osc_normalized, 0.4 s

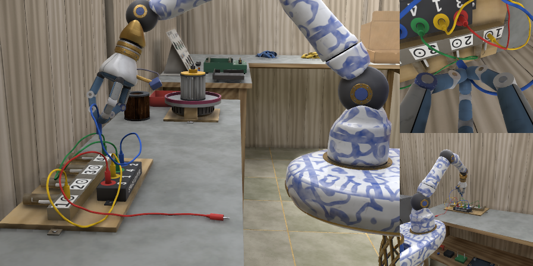R 658 87 188, 33 32 -89, 51 73 46, 0, tips 0 -7 144, 8 3 146, -8 3 145. Base. Camera 353 1152 441, 7 -96 -26, -100 -8 0

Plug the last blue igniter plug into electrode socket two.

[0.198, 0.111, -0.373, 0.128, 0.031, -0.048, 1.00, 0.000, 0.000, 0.000, 0.000, 0.000, 0.000, 0.000, 0.000, 0.000, 0.000, 0.000, 0.000]
